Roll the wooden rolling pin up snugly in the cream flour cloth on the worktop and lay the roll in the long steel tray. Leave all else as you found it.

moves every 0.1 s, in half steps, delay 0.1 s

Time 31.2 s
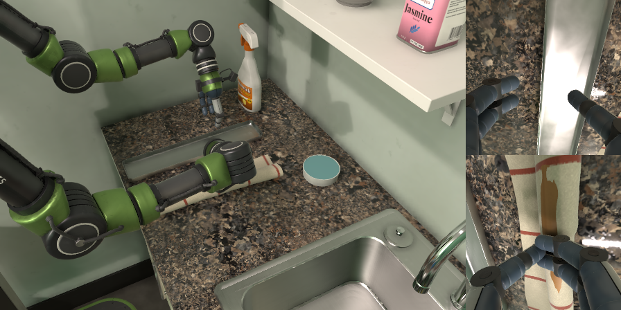C542 R481695445485593534540537416000t500494644i512499643m488498643e425636364 L478686501500600500541500409053t500536645i512465647m488465646e396626473

R479518536530500516500m500490495
R480516534532500517500
R480516534534500518500m500490495
R480518534534500518500t500519491
R479512536535500516500
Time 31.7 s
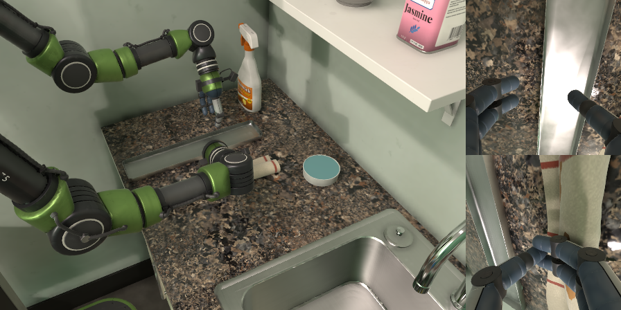C542 R477696453477583550536555425000t500495643i512497643m488498644e427635365 L478686501500600500541500409053t500536645i512465647m488465646e396626473

R480510534530500516500i500493496m500489494
R477508535525502513500t500518490
R477510535521500511500
R477512535518500509500m500488494
R477510535513500509500
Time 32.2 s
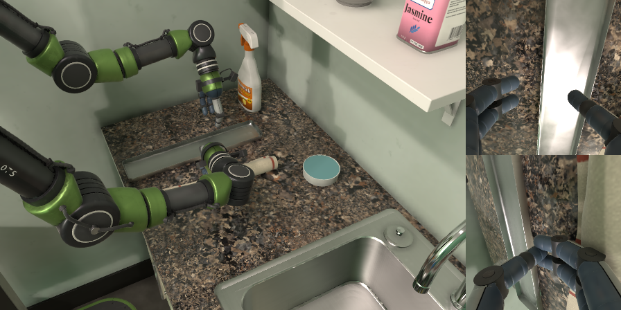C542 R473696461471571564531570436000t500496644i512498644m488498644e430634368 L478686501500600500541500409053t500536645i512465647m488465646e396626473

R479508532510500507500i500492495
R484492521503500504500
R491470509494500499500
R496450498481500490500
R499446488468500483500
